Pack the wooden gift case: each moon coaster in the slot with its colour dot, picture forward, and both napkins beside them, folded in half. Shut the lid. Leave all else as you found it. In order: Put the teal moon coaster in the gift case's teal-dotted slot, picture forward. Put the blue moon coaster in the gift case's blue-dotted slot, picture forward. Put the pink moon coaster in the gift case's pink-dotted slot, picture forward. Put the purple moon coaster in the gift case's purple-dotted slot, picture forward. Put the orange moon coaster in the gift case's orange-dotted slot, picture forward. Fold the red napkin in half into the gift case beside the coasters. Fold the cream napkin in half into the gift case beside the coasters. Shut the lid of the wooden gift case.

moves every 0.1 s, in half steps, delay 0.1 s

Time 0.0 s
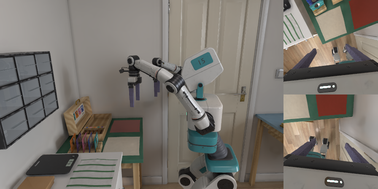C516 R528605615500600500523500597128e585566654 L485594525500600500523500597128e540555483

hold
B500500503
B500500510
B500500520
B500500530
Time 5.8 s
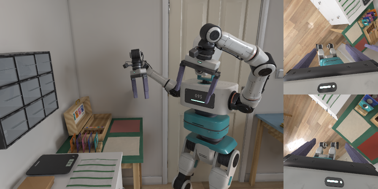C516 R494585518510597479453523585128e499546599 L550559440482594528422469555128e626528442

R469568522472530477500 L475448541546468519500
R478572520468530475500 L471436535551464519500
R487574516466528474500 L470426528553464520500
R500574509464524473500 L471420517554464518500
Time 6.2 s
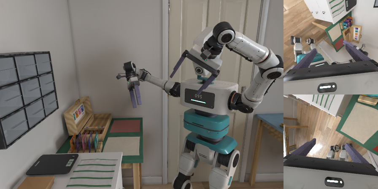C516 R488600523519587455478549584128e498565617 L544547448459575552419444518128e633530437

R510568503463522472500 L471416508554464517500
R521560495461522471500 L471412496554462517500e539510486
R530550486459520470500 L473410486555464515500e540508491
R537536476457516474500 L477410475555464515500
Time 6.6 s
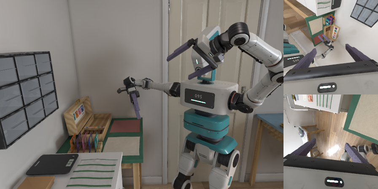C516 R491615522526565428505573568128e506587633 L538528449436545562428437471128e641534433

R539524468458516476500 L479412462554464514500
R538508461457514478500e545560523 L484414452556466513500
R536496456457512478500e533550515 L488416444556466513500
R530486455460512482500 L489424434556466513500
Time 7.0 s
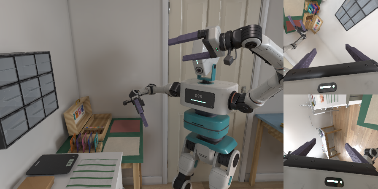C516 R500619515526533409526588539128e518601641 L534509441417513555446452430128e648536431

R524482458465510485500 L493428425556468513500
R517480462471508487500 L501436415558468514500
R514482464477506488500 L505444411558468514500
R513480466479504489500 L512452405558468514500e529518492
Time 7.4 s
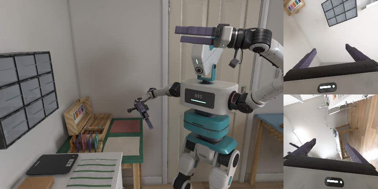C516 R505615506521506402538591514128e521610641 L533494424406486532470485406128e655539429

R508480466480504490500e503560472 L517460401558470514500e526518493
R507480461480504490500e502566465 L523470397558470514500
R507480454480502490500 L527480395557470516500
R508482448481500488500 L533492396558470518500
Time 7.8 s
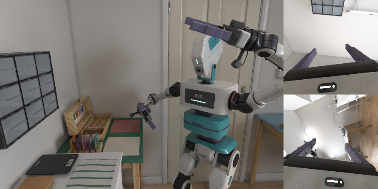C516 R507610497518489402545589499128e521622635 L537486402405469500491526404128e661542429

R506486440484500487500 L538506394558470518500
R507492429488498487500 L545516395558470518500
R510498424493496487500 L549524399556472517500
R511510416499492488500 L553534404555472519500e518504505
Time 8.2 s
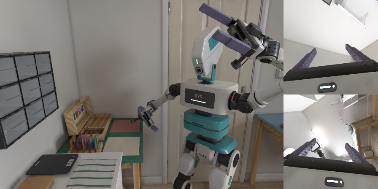C516 R508608483518477404553584490128e517635621 L545488379414464465504565424128e666542431

R511522412505490489500 L557546410556470522500e515526488
R511534409513490493500 L561562416556470522500e513542475
R510546411518490496500 L565566425555470524500e508550471
R505556415521488497500 L568574433554468525500e503548472
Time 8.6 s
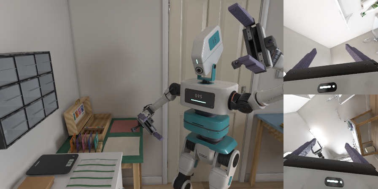C516 R511613463524480405559581497128e509639603 L558499361430473434504591458128e670546429

R501564420527488500500 L570584441553468525500e502542479
R492570427531490505500 L572590451552468526500e506530488
R486574435535490507500 L573596463551468528500e507518495
R477576443537490507500 L570602477550466530500e508512497
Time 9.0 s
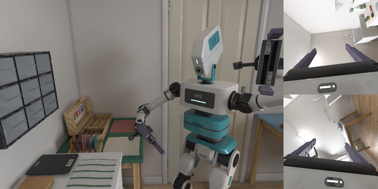C516 R512626446533498405557580518128e498632586 L573518349451492413490599497128e671556424

R469574451540492509500 L570608486550466530500e506512496
R462566460544492511500 L565612500550466530500e505510498
R457556469546490515500 L564616510550464530500
R455540482549490518500 L561618522550464530500
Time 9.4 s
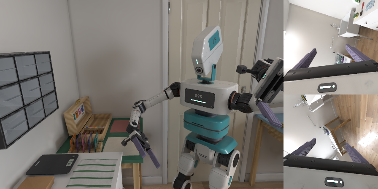C516 R505641436539529412549574546128e491618571 L588541347474518405465590527128e673559424

R460520491550490521500 L555618533547462531500
R466500501549490523500 L552618542547462531500e505510498
R473484509548490525500 L545618552547462531500e507510499
R484468519547488526500 L541616561547462531500e507514499
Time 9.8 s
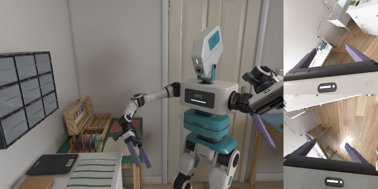C516 R497645435538563433534558574128e489600555 L600567355491547412436565541128e675563423

R493458523545488527500 L535612567545462530500e511514501
R500452527540490527500 L527600570542464528500e508510502
R503452529536492525500 L519588568539466524500
R508454529534494522500 L514576565537470521500
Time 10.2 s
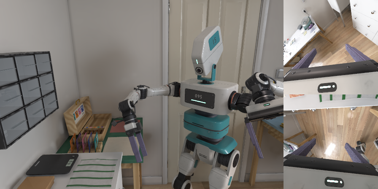C516 R495635440527587460518536591128e494581541 L607590370500571430414536536128e677566423

R511456528530494520500 L509566561533472519500
R511456528526496520500 L507558557531474518500
R513458527524496519500 L504550554529476517500
R513460527523496516500 L501542552526478515500
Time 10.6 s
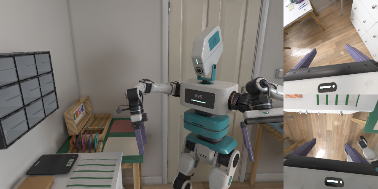C516 R497625446514597481511518598128e501569533 L609604383501586449404515523128e679569423

R514460525521496515500e538456479 L500538549524480514500
R514462525520498517500 L499534547523482512500
R514466525519498516500 L499528542521482511500
R508480515 L498516526514488507500
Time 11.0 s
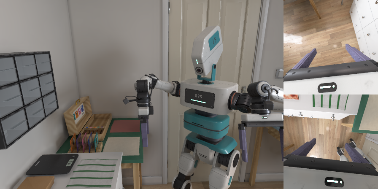C516 R500617452502600497507503600128e509560528 L609612393499594465401503510128e681572423

R502494505504500502500
hold
L500500500
hold
hold
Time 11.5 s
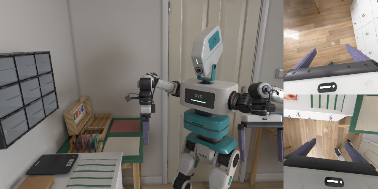C516 R501615453500600500507500600128e511558527 L609613396498595469400500506128e681573423

hold
R501500498e509486500
Re513478500
Re513480500
hold
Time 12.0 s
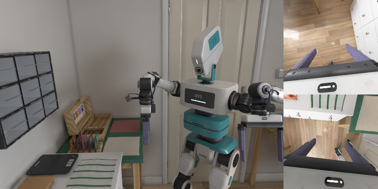C516 R501615453500600500507500600128e513556527 L609613396498595469400500506128e681573423

hold
hold
B500500498
B502500494
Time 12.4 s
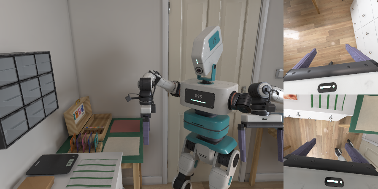C516 R501615453500600500507500600128e514555527 L609613396498595469400500506128e681573423

B504500487
B506500480
R497500501 L497500501 B508500473
L497500501 B510500466
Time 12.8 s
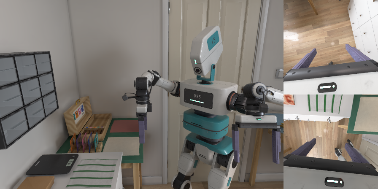C516 R496615457500600500512500599128e512555529 L601613395497595469401500511128e676573420

B512499459
R499502502 B513499454
B515499448
R499500502 B516499443
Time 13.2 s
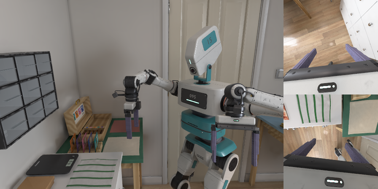C516 R481615469500600500524500597128e507555539 L577613394493595470403500524128e657573410

L498500499500502500500 B518499438
B519499433
B520499429
L499500502 B521499426
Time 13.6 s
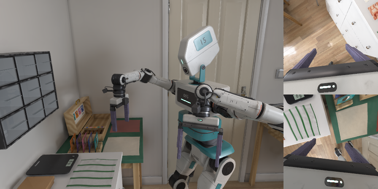C516 R463615491500600500543500590128e502554554 L543614398487595472410500543128e625573399

B523498423
R499500502 B523498420
B524498418
B524498416
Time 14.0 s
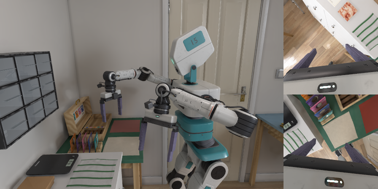C516 R447615522500600500563500578128e499555573 L502614413481595476422500563128e583573394

B524498416
B524498416
B524498416
B524499417
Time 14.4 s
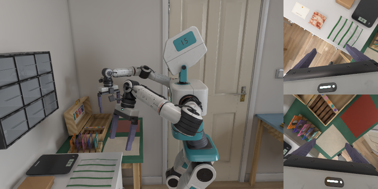C516 R439615559500600500581500559128e502555595 L464614439476595482441500581128e538573400

B523499419
B522498421
B522498424
B521499427
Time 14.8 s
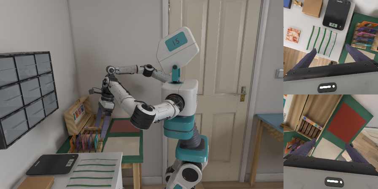C516 R440615594500600500593500538128e510555614 L436614472472595488462500593128e497573417

B520499431
B519499435
B517499440
R500500500 B516499445
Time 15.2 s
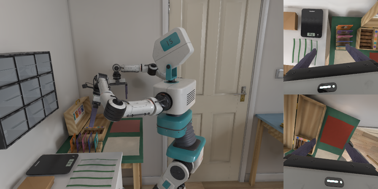C516 R447615623500600500598500518128e520555628 L418614505470595494482500598128e466573439

B514499451
R499500497 B513499456
L501500498 B511500462
B509500469
